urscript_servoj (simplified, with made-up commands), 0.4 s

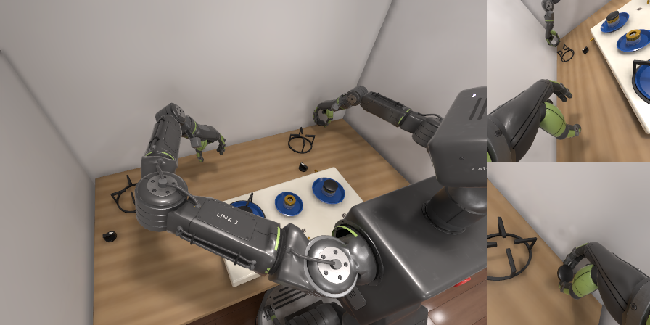R joints 73 40 -74 60 74 -51 4, 671 -289 73, 0 0 -100, 96 27 0, 33, tips 15 22 124, 24 70 125, 6 70 125, -10 41 58, -22 41 53. L joints 107 52 -114 72 137 -66 -68, 543 290 177, 0 0 -100, -25 97 0, 59, tips 14 -10 124, 24 -84 126, 6 -84 125, -10 -40 66, -21 -39 60. Torso joints 452. Base. Camera -42 421 799, 61 -27 -74, -37 -93 3
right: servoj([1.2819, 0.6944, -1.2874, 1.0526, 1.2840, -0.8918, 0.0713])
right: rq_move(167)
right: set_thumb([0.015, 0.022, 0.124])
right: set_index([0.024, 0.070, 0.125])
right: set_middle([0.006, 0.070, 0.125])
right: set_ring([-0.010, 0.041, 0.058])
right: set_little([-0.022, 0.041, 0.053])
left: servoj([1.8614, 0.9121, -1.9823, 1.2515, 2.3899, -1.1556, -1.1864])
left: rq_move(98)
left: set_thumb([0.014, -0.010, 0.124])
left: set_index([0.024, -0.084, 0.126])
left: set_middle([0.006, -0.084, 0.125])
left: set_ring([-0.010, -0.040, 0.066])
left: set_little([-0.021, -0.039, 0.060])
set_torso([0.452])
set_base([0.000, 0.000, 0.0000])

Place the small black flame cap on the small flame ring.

right: servoj([1.3536, 0.6373, -1.3309, 1.1707, 1.2304, -0.9633, 0.2211])
right: rq_move(207)
right: set_thumb([0.016, 0.036, 0.121])
right: set_index([0.023, 0.062, 0.124])
right: set_middle([0.006, 0.063, 0.123])
right: set_ring([-0.010, 0.042, 0.056])
right: set_little([-0.022, 0.042, 0.051])
left: servoj([1.8587, 0.9122, -1.9826, 1.2514, 2.3899, -1.1532, -1.1883])
left: rq_move(97)
left: set_thumb([0.015, -0.009, 0.124])
set_torso([0.453])
set_base([0.000, 0.000, -0.0003])
